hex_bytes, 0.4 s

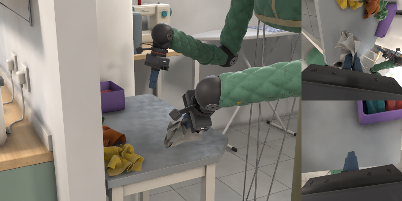R -1 458 1687, -21 97 -12, -51 0 86, 0. L 97 445 1205, -26 65 71, -20 -76 62, 4. Base. Camera 560, 0 30 96, 100 2 0

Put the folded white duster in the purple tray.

800800800800800800FFF892A4C80AACA73588BF22800800800
